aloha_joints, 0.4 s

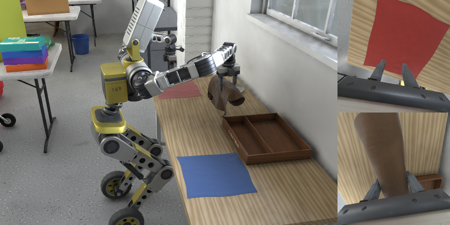R joints 120 32 -112 85 -66 87 -41, 498 -169 170, 4 0 -100, 100 -3 4, 63. L joints 124 73 -113 128 103 -92 53, 327 284 111, 0 0 -100, 0 -100 0, 44. Torso joints 221. Base. Camera -268 -1612 866, 26 85 -47, 96 -30 0
[2.162, 1.280, -1.968, 2.239, 1.805, -1.610, 0.930, 0.40, 2.101, 0.566, -1.956, 1.479, -1.157, 1.512, -0.717, 0.57, 0.221, 0.000, 0.000, 0.000]

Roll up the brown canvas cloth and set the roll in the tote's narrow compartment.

[2.163, 1.282, -1.967, 2.240, 1.805, -1.611, 0.930, 0.40, 2.135, 0.672, -2.000, 1.425, -1.190, 1.529, -0.854, 0.48, 0.221, 0.000, 0.000, 0.000]
